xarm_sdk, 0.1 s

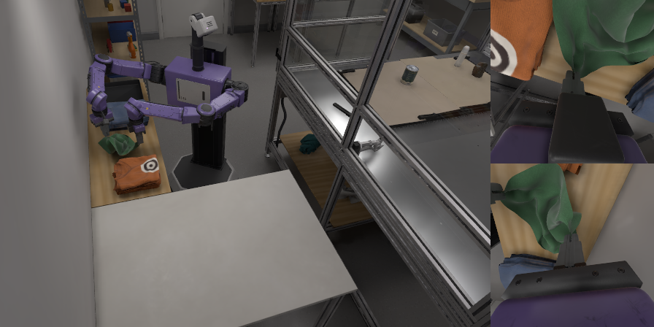R 537 -301 156, 0 0 -100, 86 -51 0, 2. L 481 -152 107, 0 0 -100, -68 -73 0, 2. Base. Camera 1665 659 1329, -70 -15 -70, -28 96 7
right.set_servo_cartesian([536.9, -300.9, 155.8, 179.9, 0.2, 59.6])
right.set_gripper_position(15)
left.set_servo_cartesian([481.4, -151.6, 107.4, -179.9, -0.1, -42.8])
left.set_gripper_position(19)
base.move(0.0, 0.0, 0.0)

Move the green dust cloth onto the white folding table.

right.set_servo_cartesian([537.0, -300.9, 155.6, 179.9, 0.2, 59.7])
right.set_gripper_position(1)
left.set_servo_cartesian([481.0, -150.5, 111.4, -179.9, 0.0, -42.8])
left.set_gripper_position(0)
base.move(-0.1, 0.0, 0.0)
